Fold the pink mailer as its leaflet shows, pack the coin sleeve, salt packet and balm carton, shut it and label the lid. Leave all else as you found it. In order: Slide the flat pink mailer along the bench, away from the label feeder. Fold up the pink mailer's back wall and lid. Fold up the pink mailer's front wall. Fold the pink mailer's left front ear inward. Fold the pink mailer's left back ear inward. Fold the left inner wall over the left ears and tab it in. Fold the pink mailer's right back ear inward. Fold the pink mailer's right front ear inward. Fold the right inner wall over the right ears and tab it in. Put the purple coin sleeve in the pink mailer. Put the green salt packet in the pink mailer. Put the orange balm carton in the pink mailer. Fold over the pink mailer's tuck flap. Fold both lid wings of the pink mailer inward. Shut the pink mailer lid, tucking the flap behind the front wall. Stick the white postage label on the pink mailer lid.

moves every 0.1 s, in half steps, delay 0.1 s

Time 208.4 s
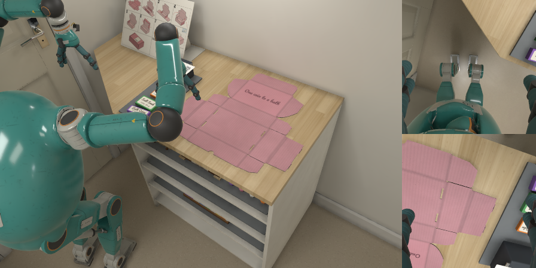C547 R468689474500600500405500530126t500425646i512574647m488574647e469655403 L369677513500600500596500471126t500575645i512426647m488426647e298633536

hold
R500494500 L500494500e503504505
R500480498e509510508 L500480498e508506510
R500464498502500500500e516510515 L500464498502500500500e512500510
R500450500502500498500e513494518 L500450500e513488506
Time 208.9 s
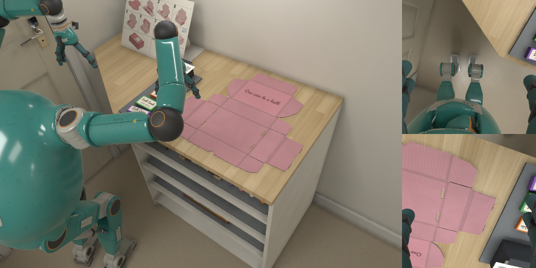C547 R468686473500600501405499530126t500425646i512574647m488574647e470656404 L369674513500600500596500471126t500575645i512426647m488426647e299633537

R500444500e509480518 L500444500e510480502
R500450500e506474513 L500452500500500500500e508480499
R500460500e503470507 L500462500e504480501
R500466500e502464502 L500466500e504478501
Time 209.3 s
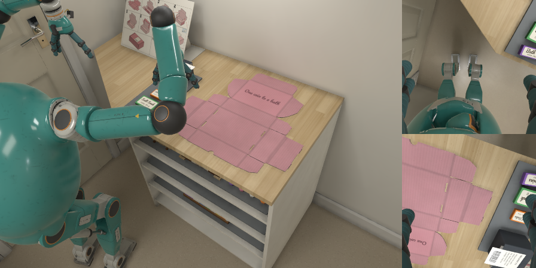C547 R468674473500600501405500530126t500425646i512574647m488574647e472653407 L369663513500600500596500471126t500575645i512426647m488426647e302629537

R500472502e499458496 L500472500e502480500
R500488502498500500500e499472496 L502490502498500500500e503498505
Le505510505
R502502500
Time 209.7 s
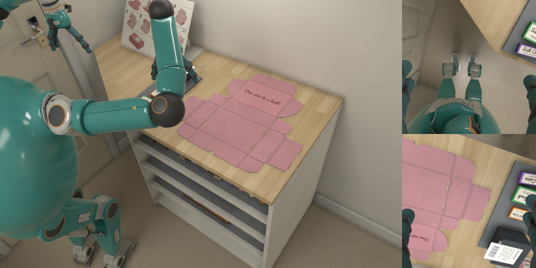C547 R468670474500600500405500530126t500425646i512574647m488574647e472645407 L369659513500600499596500471126t500575645i512426647m488426647e302626538

L500498500
R500498500
hold
hold
hold
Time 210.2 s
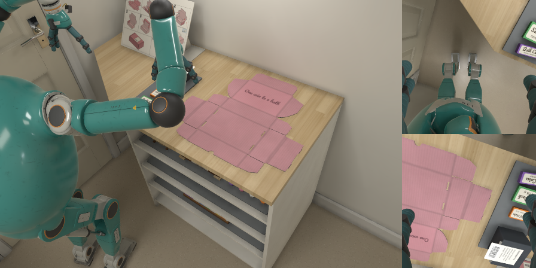C547 R468670474500600500405500530126t500425646i512574647m488574647e472646407 L369659514500600500596500471126t500575645i512426647m488426647e303627538

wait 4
B500499500
B499497499
B498494498
B497491496
B496489495
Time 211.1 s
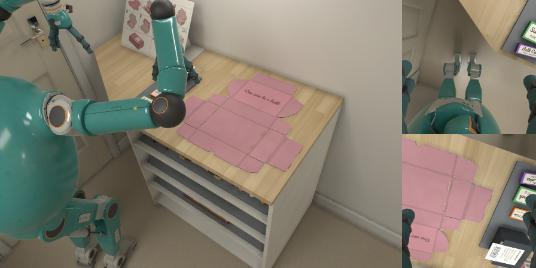C547 R469670473500600500405500530126t500425646i512574647m488574647e473646406 L370659513500600500596500471126t500575645i512426647m488426647e304627537

B494486495
B494484494
B493481493
B492479492
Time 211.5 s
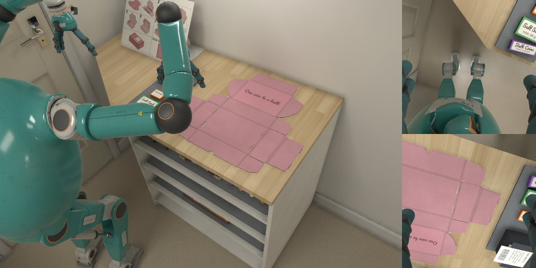C547 R475670467500600500405500532126t500425646i512574647m488574647e477645400 L376659508500600500595500469126t500575645i512426647m488426647e311627534

B491477491
B491475490
B490473489
B489471488
